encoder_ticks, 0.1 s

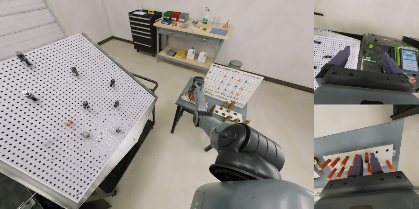R joints 15 35 64 56 5 -93 16, 250 -800 856, 0 0 -100, 100 1 0, 24. L joints -11 146 40 115 -75 55 149, 384 261 1338, 0 0 -100, 0 100 0, 94. Torso joints 485. Base. Head -60 52. Camera 198 -65 1611, 31 -53 -79, -86 -51 0
2223,2441,2771,2681,2104,989,2233,24,1920,3704,2502,3351,1196,2676,3742,94,485,0,0,2048,1370,2643

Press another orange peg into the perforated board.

2223,2440,2771,2678,2104,992,2232,3,1920,3704,2502,3351,1196,2676,3742,94,485,0,0,2048,1371,2643
